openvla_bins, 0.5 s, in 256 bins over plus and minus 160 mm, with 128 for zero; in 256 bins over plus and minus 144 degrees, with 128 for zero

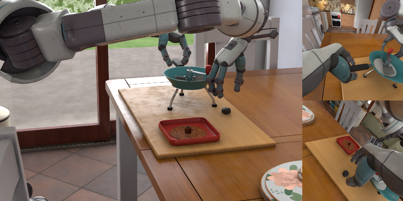R 252 -38 1660, -1 94 34, -81 19 -56, 66, tips 21 15 153, 34 101 155, 9 101 154. L 94 -149 1909, 14 95 -29, -97 7 -22, 30, tips 21 -33 153, 30 -83 155, 6 -83 154. Camera 1406, 1 -94 -34

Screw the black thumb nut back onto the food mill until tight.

128 147 135 128 128 128 142 128 128 128 128 128 128 128 128 128 128 128 128 128 128 128 63 128 128 128 128 128 128 128 128 128
